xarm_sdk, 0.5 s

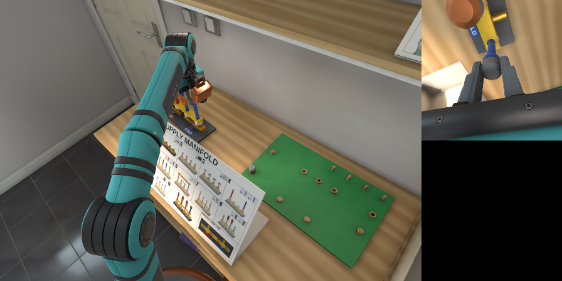R 615 466 196, 0 0 -100, 100 -9 0, 25. Base. Camera 269 -177 833, 32 54 -78, 76 -64 -13
arm.set_servo_cartesian([614.8, 465.8, 195.9, 179.7, -0.1, 84.9])
arm.set_gripper_position(192)
base.move(0.0, 0.0, 0.0)

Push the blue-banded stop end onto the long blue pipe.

arm.set_servo_cartesian([616.2, 466.1, 189.9, 179.9, 0.0, 84.9])
arm.set_gripper_position(292)
